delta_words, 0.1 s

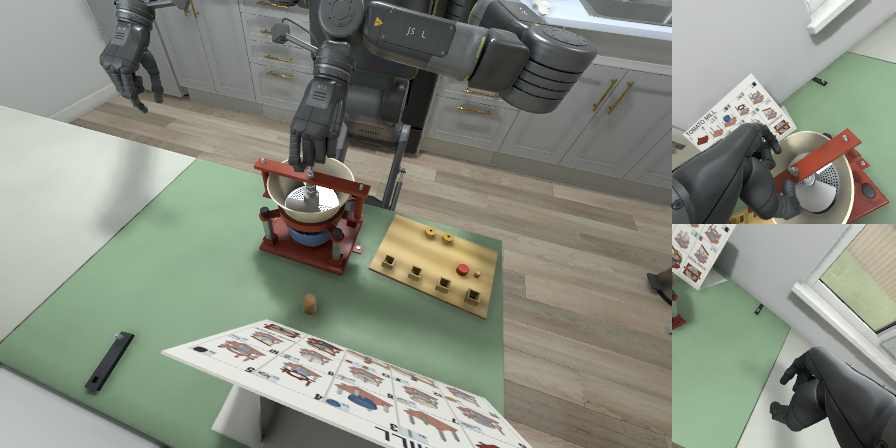R -387 331 612, 0 100 0, -33 0 -94, 16, tips 15 25 124, 15 69 125, 7 44 74, -10 40 66, -21 39 60. L -36 342 437, -1 100 1, 34 0 94, 25, tips 17 -19 106, 17 -75 107, 7 -44 75, -10 -40 66, -22 -40 59. Base. Camera 562, 2 76 65, 100 -3 0

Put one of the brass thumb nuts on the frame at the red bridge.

R right 0 open 1t500500500i500500500m500500500r500500500l500500500 L right 0 tipaway 0 open 1t501502505i500496507m499500505r500500500l500500500 B500500500
